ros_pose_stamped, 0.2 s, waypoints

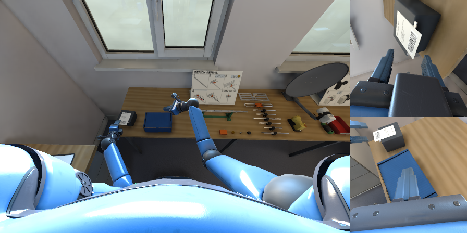R 601 84 207, 26 78 -57, 95 -31 1, 0. L 512 431 113, 84 18 -51, -53 6 -85, 58. Base. Camera 100 2 874, 55 2 -83, 3 -100 0
right_pose: {position: {x: 0.6009, y: 0.0837, z: 0.2070}, orientation: {x: -0.718, y: -0.520, z: -0.376, w: 0.269}}
right_gripper: {position: 0.0000}
left_pose: {position: {x: 0.5120, y: 0.4308, z: 0.1125}, orientation: {x: -0.628, y: 0.602, z: -0.277, w: 0.408}}
left_gripper: {position: 0.0577}
base: {forward: 0.0000, left: 0.0000, turn_left: 0.000}

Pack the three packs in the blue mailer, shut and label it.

right_pose: {position: {x: 0.6011, y: 0.0838, z: 0.2068}, orientation: {x: -0.718, y: -0.520, z: -0.376, w: 0.269}}
left_pose: {position: {x: 0.5156, y: 0.4308, z: 0.1108}, orientation: {x: -0.629, y: 0.602, z: -0.277, w: 0.408}}
base: {forward: 0.0000, left: 0.0000, turn_left: -0.001}
